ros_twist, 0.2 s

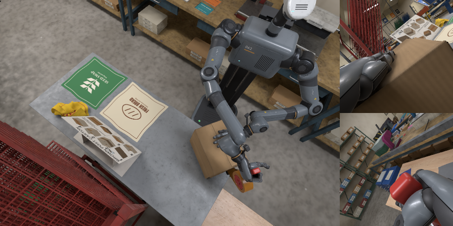R 700 237 390, -29 94 -16, 93 24 -28, 12, tips 17 5 123, 24 34 75, 6 34 76, -12 30 75. L 519 51 156, 31 -29 -91, -66 62 -42, 27, tips 53 -104 74, 33 -142 97, 6 -153 102, -22 -144 97. Base. Camera 1022 -149 1299, -40 -13 -91, -45 89 7

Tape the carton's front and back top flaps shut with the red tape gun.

right_twist: {linear: {x: 0.003, y: 0.000, z: 0.030}, angular: {x: 0.00, y: 0.00, z: 0.00}}
right_gripper: {position: 0.011}
right_thumb: {thumb_x: 0.000, thumb_y: 0.000, thumb_z: 0.000}
right_index: {index_x: 0.000, index_y: 0.000, index_z: 0.000}
right_middle: {middle_x: 0.000, middle_y: 0.000, middle_z: 0.000}
right_ring: {ring_x: 0.000, ring_y: 0.000, ring_z: 0.000}
left_twist: {linear: {x: 0.000, y: 0.000, z: 0.000}, angular: {x: 0.00, y: 0.00, z: 0.00}}
left_gripper: {position: 0.012}
left_thumb: {thumb_x: -0.005, thumb_y: -0.002, thumb_z: 0.001}
left_index: {index_x: 0.000, index_y: 0.000, index_z: 0.000}
left_middle: {middle_x: 0.000, middle_y: -0.001, middle_z: -0.005}
left_ring: {ring_x: 0.000, ring_y: 0.000, ring_z: 0.000}
cmd_vel: {linear: {x: 0.000, y: 0.000}, angular: {z: 0.00}}
